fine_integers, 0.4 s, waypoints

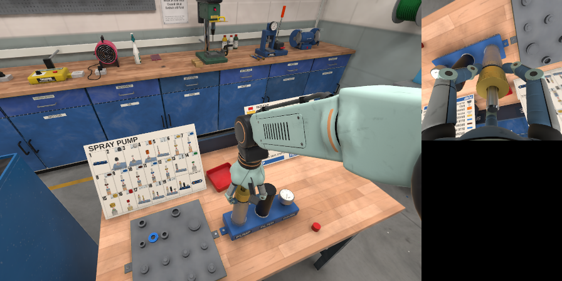R 410 124 176, 1 0 -100, 46 89 0, 39, tips 0 -26 145, 24 15 145, -25 13 146. Base. Camera 63 212 670, 78 2 -62, 3 -100 0
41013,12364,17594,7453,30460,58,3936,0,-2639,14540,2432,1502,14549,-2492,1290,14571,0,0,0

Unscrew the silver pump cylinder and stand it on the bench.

40858,12575,18136,-6466,30641,43,2442,0,296,13025,-1257,-736,11963,1407,-503,11964,-1,-12,-3
